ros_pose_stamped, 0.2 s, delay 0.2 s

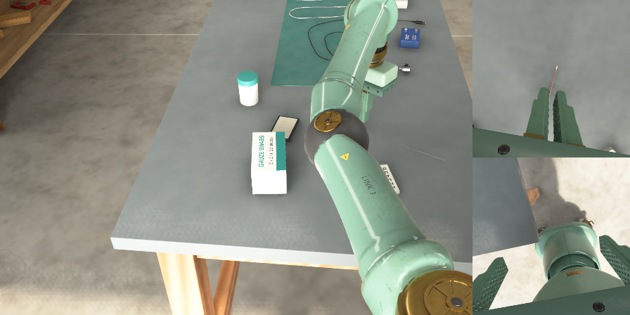R 411 32 152, 0 0 -100, 0 -100 0, 110. L 709 304 28, 0 0 -100, -60 -80 0, 7. Camera -182 370 657, 75 16 -64, 15 -99 -7
right_pose: {position: {x: 0.4108, y: 0.0321, z: 0.1522}, orientation: {x: 1.000, y: 0.000, z: -0.001, w: 0.002}}
right_gripper: {position: 0.1100}
left_pose: {position: {x: 0.7088, y: 0.3035, z: 0.0284}, orientation: {x: -0.949, y: 0.316, z: 0.003, w: 0.002}}
left_gripper: {position: 0.0073}

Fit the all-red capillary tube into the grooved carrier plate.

right_pose: {position: {x: 0.4107, y: 0.0321, z: 0.1521}, orientation: {x: 1.000, y: 0.001, z: -0.001, w: 0.002}}
left_pose: {position: {x: 0.7084, y: 0.3048, z: 0.0184}, orientation: {x: -0.949, y: 0.316, z: 0.002, w: 0.002}}
left_gripper: {position: 0.0087}
